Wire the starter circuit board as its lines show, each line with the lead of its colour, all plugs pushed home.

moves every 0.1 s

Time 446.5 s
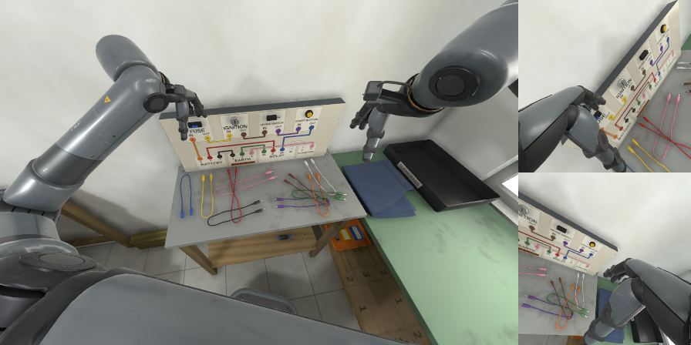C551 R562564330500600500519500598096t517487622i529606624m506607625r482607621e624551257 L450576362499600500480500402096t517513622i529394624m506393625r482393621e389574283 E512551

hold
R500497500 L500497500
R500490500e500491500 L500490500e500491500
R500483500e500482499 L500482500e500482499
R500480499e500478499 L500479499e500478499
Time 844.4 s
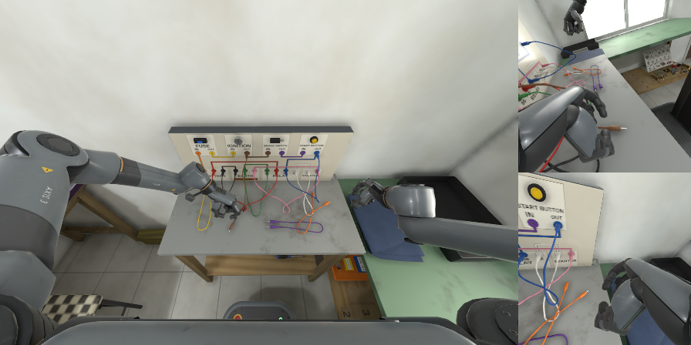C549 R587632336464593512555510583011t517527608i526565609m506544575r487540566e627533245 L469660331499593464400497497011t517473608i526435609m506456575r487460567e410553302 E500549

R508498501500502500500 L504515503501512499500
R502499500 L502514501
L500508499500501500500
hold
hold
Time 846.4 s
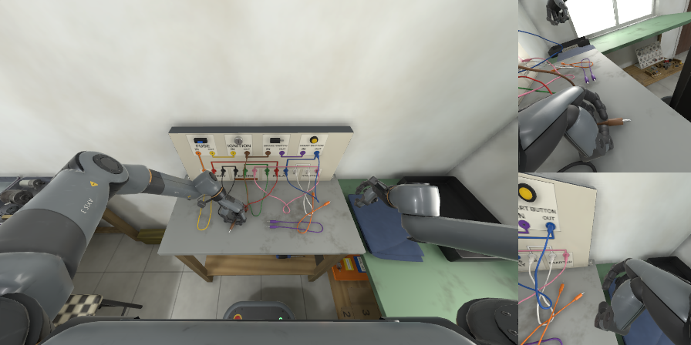C549 R589631337465593513557510582011t517527608i526565609m506544575r487540566e627533245 L474674332497594465400498503003t518467606i525440609m506456575r487460566e418566305 E500549

hold
Lt497504504
hold
hold
hold
L498504499t498499502i499504500
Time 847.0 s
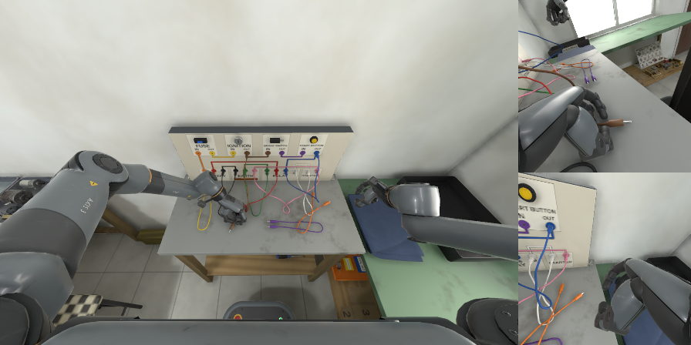C549 R589631337465593513557510582011t517527608i526565609m506544575r487540566e627533245 L474674332497594465400498503004t518468607i525439609m506456575r487460566e418566305 E500549

L497503499t499497501i500505500
Lt499497501i499505500
Lt499498501i499505500
Lt499498501i499505500
Lt499498501i500503500
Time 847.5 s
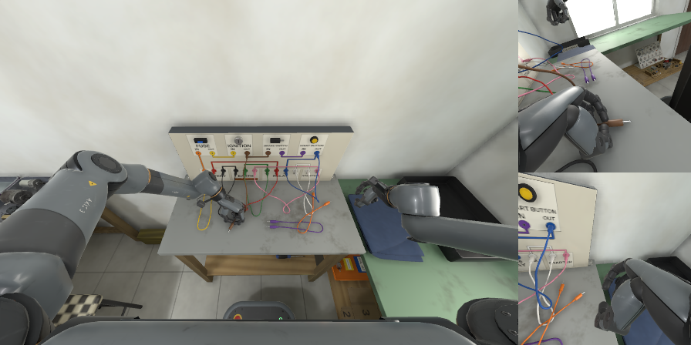C549 R589631337465593513557510582011t517527608i526565609m506544575r487540566e627533245 L474673332497594465400498503000t518464607i525446610m506456575r487460566e417566305 E500549

Lt499500500i500503498
Lt500496498i500506496m500500498r500500498
Lt500492497i499509494m500500497r500500497
Li499509495
Lm500500497r500500497
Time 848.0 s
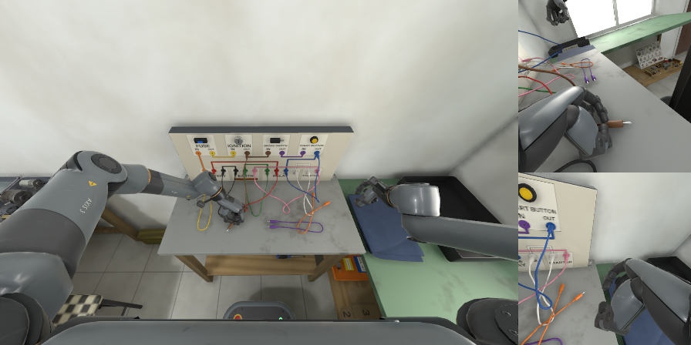C549 R589631337465593513557510582011t517527608i526565609m506544575r487540566e627533245 L474674332497594465400498503000t518464606i524448608m506456572r487460564e417566304 E500549

Lt501492497m500500497r500500497
L500498496m500500497
L499492492500499500500m500500497r500500497
L497485490500495501500t502493497m500500497
L496481488499489503500t501496499i499504498m500500497r500499497
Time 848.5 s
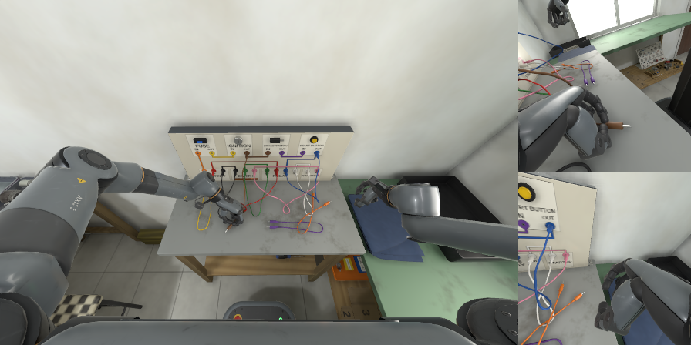C549 R589631336465593513557511582011t517527608i526565609m506544575r487540566e627533245 L473670329498594465400497499000t517463607i524449608m506456567r487460560e413561303 E500549

L497481488498480505500t501497499i500503498m500500497
L497483490498473507500m500500499r500498499
L497484493497470508500i500504498m500500501r500499501
L498484494496470507500m500500502r500500502
L499485493495470506500m500500502
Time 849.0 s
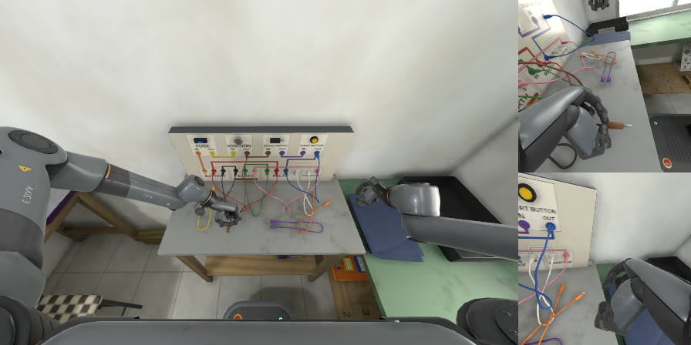C549 R589631336465593513557510582011t517527608i526565609m506544575r487540566e627533245 L472660324505592461413484452000t516464607i524449609m506456566r487458559e403547298 E500549

L499485494495470506500m500500502r500501502
L499485495494470507500m500500502
L500485495494470507500
L501485496494470507500r500500501
L502485498493470507500
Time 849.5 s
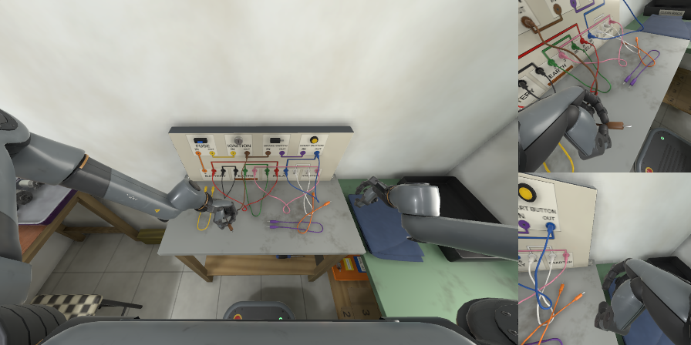C549 R589631336465593513557510582011t517527608i526565609m506544575r487540566e627533245 L472652321518589457456469416000t516464607i524449609m506456569r487459561e403533296 E500549

L503485499492470507500e512476502
L503485498492471506500e509481500
L503485498492471506500e507484499
L505485500491471506500e504490499
L506486501489471504500e499496498
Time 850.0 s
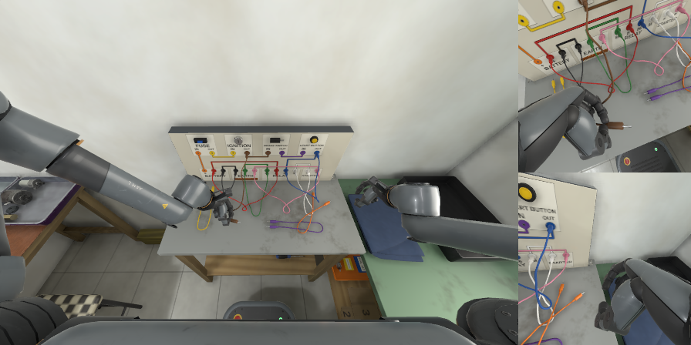C549 R589631337465593513557510582011t517527608i526565609m506544575r487540566e627533245 L475643320534585459512452413000t516464607i524449609m506456569r487459561e407523296 E500549

L508486503488471502500e494502497
L510487505488472501500e493509498
L511488506487472499500e491512498
L513488509487472497500e497508501
L514488510487472495500e503503503
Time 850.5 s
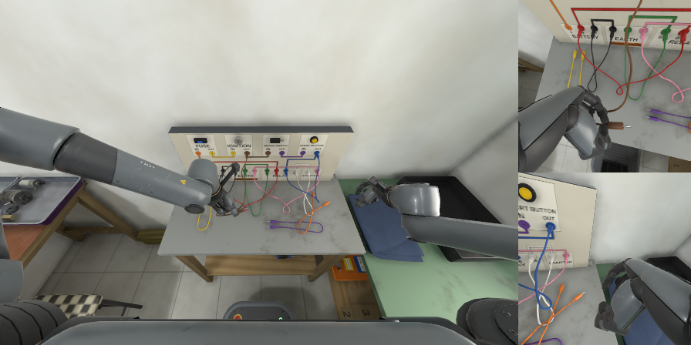C549 R589631337465593513557510582011t517527608i526565609m506544575r487540566e627533245 L481636323556574464552434445000t516464607i524449609m506456569r487459561e404526295 E500549

L517489512487472493500e503501503
L518490514487473491500e502504503
L518491515488473489500e502505503
L519491516489473488500e500505502
L519491517490473488500e503503503
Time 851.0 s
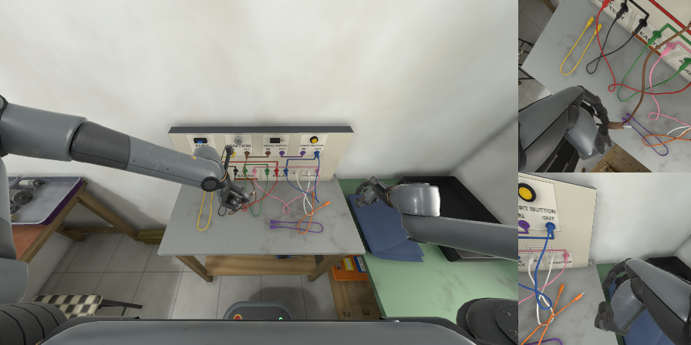C549 R589631336465593513557510582011t517527608i526565609m506544575r487540566e627533245 L492630332582555486554416493000t516464607i524449609m506456569r487459561e405528297 E500549

L519491518491473488500
L520492522491473486500
L521494526492474485500
L521496531493476484500
L521497538493477483500e513512511
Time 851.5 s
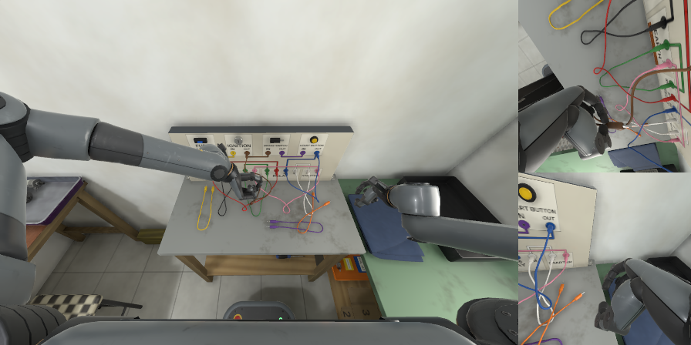C549 R589631337465593513557510582011t517527608i526565609m506544575r487540566e627533245 L504625347592531523524407529000t516464607i524449609m506456569r487459561e407534300 E500549

L521499543494479482500e519513514
L521501545496481483500e518520513
L518502540498483485500e514524510
L515501533499486487500e511525508
L511500524500490490500
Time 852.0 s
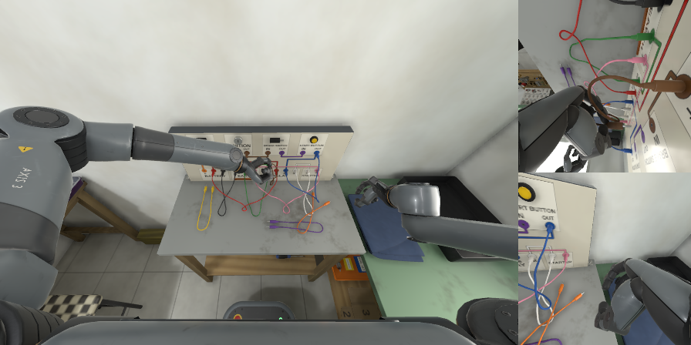C549 R589631336465593513557511582011t517527608i526565609m506544575r487540566e627533245 L514624370584506553483409538000t516464607i524449609m506456569r487459561e415545306 E500549

L507501517500493493500
L504501508500496496500
L501500502
L500499500501500500500m500500499r500499499
Lm500500498r500499498
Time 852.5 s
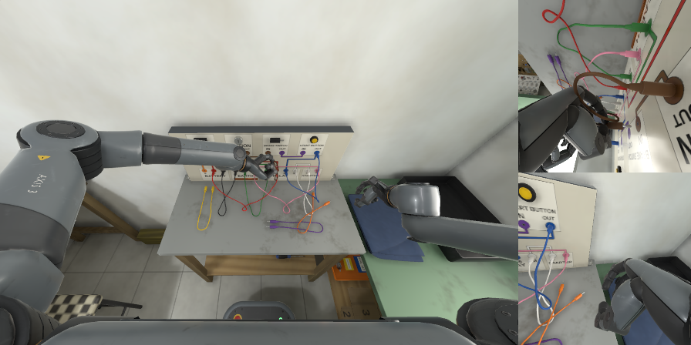C549 R589631336465593513557510582011t517527608i526565609m506544575r487540566e627533245 L516624375581500559474410536000t516464607i524449609m506456569r487459561e417550306 E500549

L500500499
Lm500500498r500500498
L501500502497502498500
L502500505494504496500
L500500505494504496500
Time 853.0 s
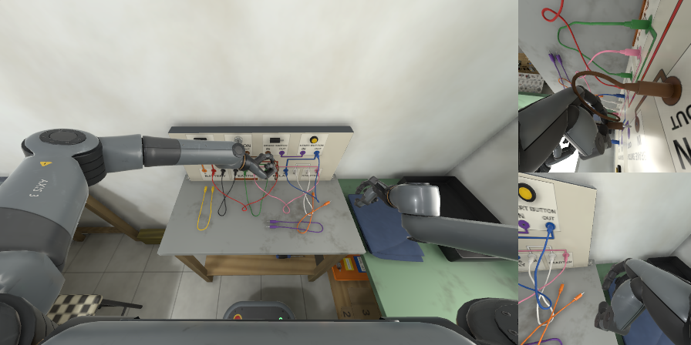C549 R589631337465593513557510582011t517527608i526565609m506544575r487540566e627533245 L517624376582500557473413540000t516464607i524449609m506456566r487458559e415555306 E500549

L499500504496503497500
L499500503
L499500503
L498499503
L497500502
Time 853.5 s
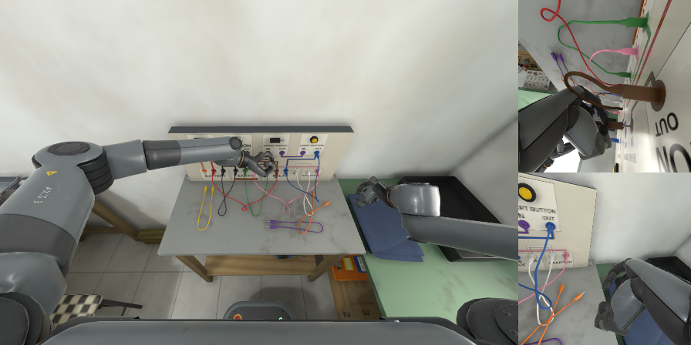C549 R589631337465593513557510582011t517527608i526565609m506544575r487540566e627533245 L516624378584500554471415544000t516464607i524449609m506456566r487458559e415559305 E500549

L495500501500499500500
L493500501500498500500
L493499501500498500500
L493499502500498500500t502495498i500505497m500500499
L492499504500497500500t502494498r500499499
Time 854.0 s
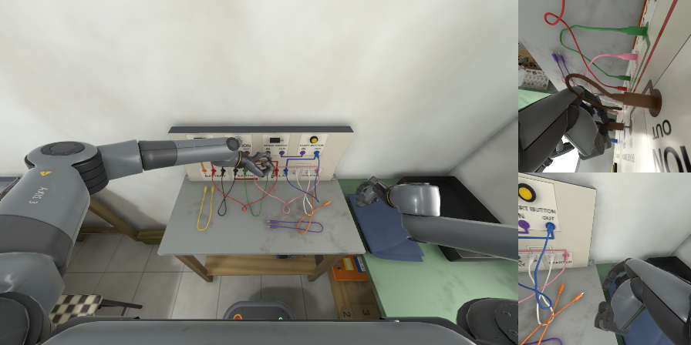C549 R589631337465593513557510582011t517527608i526565609m506544575r487540566e627533245 L513624378582500557470415544000t516464607i524448609m506456566r487458559e413559304 E500549

L492499504i499506496
L495499504501499500500t502493497
Li500507496
Lt503492496
Li499508495
